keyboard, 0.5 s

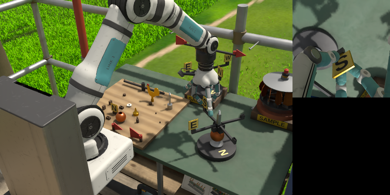R 207 730 1094, 3 100 -1, 94 -3 34, 20, tips 0 -18 147, 110 -35 132, 11 15 146, -11 14 147, -111 -36 131. Base. Camera 901, -3 54 84, 100 5 0

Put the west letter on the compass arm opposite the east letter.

> a4 s2 index 0 0 1
